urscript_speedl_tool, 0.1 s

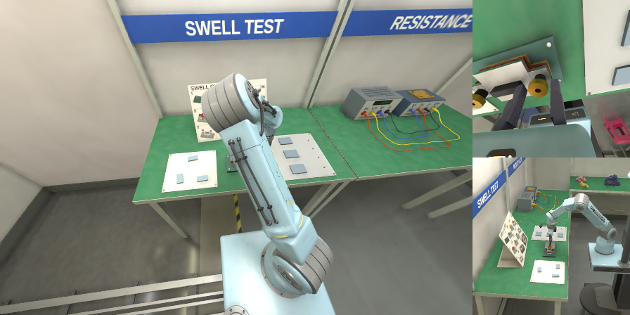R 130 560 515, 0 100 1, 100 0 5, 40. Base. Head -8 50. Camera 635, 0 76 65, 100 0 0

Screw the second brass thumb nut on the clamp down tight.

speedl(in_tool([0.039, -0.002, -0.002, 0.01, 0.00, -2.08]), a=5)
rq_move(112)
set_base([0.000, 0.000, 0.00])
set_head([0.00, 0.00])
